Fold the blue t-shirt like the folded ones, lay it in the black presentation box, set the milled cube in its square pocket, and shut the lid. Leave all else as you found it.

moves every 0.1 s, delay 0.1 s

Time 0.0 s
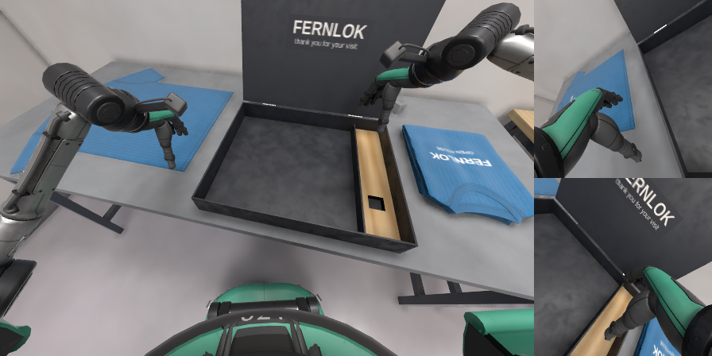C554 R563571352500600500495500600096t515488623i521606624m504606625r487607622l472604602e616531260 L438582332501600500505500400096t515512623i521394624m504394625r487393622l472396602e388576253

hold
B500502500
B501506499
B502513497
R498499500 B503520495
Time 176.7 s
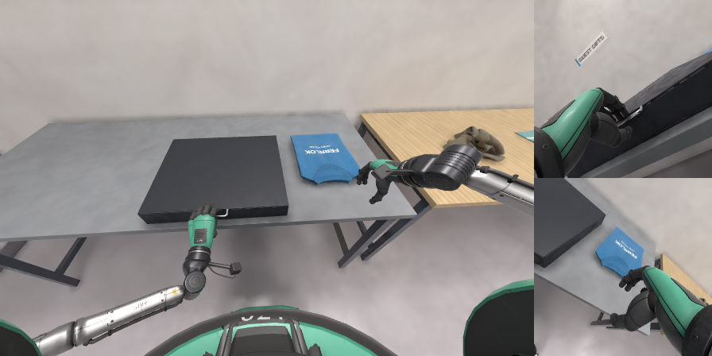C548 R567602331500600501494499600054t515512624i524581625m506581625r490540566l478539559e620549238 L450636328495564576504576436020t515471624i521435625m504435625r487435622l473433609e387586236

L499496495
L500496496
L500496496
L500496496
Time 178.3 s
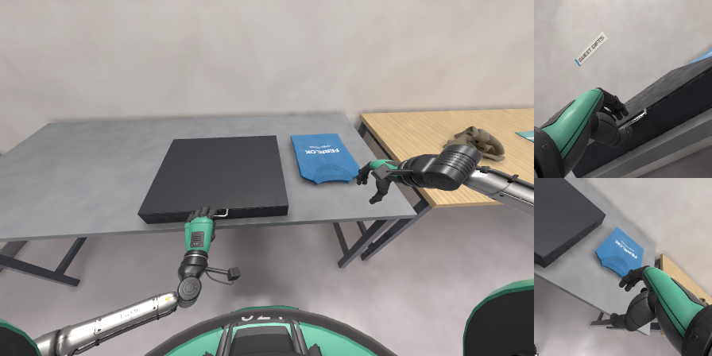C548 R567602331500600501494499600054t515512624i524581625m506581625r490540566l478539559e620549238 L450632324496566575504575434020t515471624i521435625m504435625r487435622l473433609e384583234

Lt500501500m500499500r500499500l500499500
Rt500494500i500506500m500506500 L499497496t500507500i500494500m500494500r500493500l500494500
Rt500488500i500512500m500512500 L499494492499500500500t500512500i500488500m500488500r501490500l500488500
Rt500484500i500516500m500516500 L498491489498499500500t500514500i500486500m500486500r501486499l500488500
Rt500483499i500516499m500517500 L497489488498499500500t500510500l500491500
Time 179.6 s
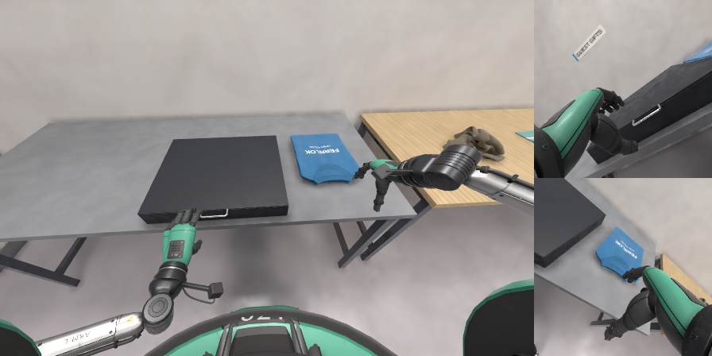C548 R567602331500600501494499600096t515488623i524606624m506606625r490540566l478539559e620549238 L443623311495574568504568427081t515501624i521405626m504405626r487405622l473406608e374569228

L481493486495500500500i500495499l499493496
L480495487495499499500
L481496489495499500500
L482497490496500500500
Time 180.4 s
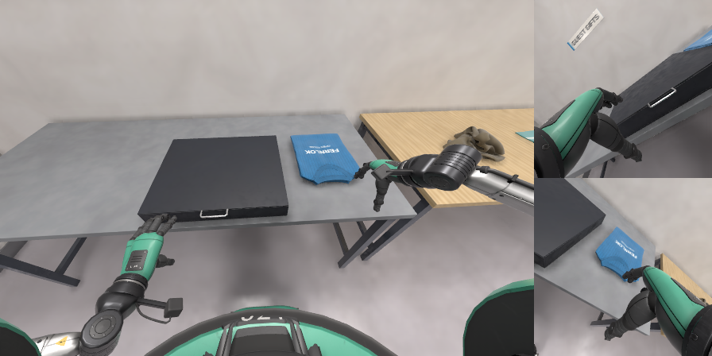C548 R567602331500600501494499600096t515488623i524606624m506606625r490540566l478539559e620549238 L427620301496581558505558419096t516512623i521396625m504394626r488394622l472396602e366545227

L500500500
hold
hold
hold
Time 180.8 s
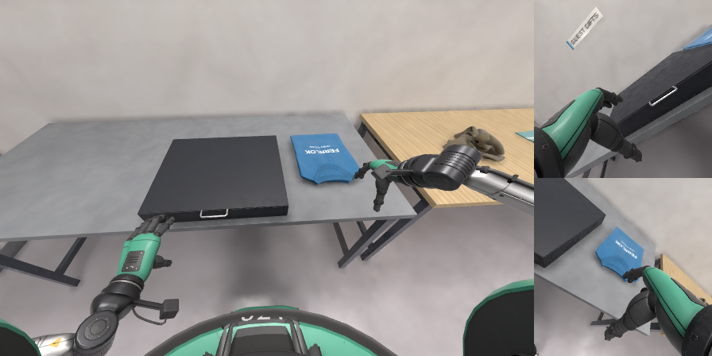C548 R567602331500600501494499600096t515488623i524606624m506606625r490540566l478539559e620549238 L427620300496582557505558418096t516512623i521396625m504394626r488394622l472396602e366544227

hold
hold
hold
hold
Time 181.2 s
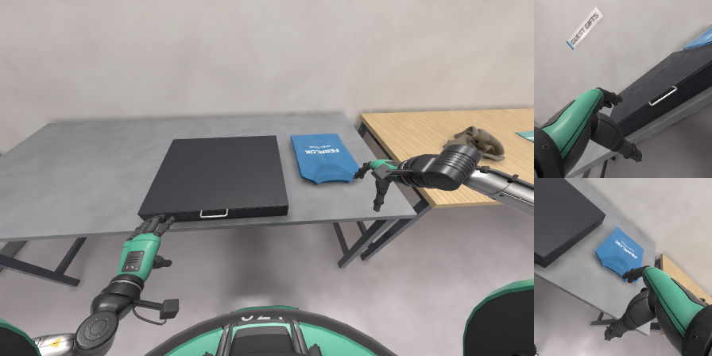C548 R567602331500600501494499600096t515488623i524606624m506606625r490540566l478539559e620549238 L427620300496582557505558418096t516512623i521396625m504394626r488394622l472396602e366544227

hold
hold
hold
hold
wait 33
done
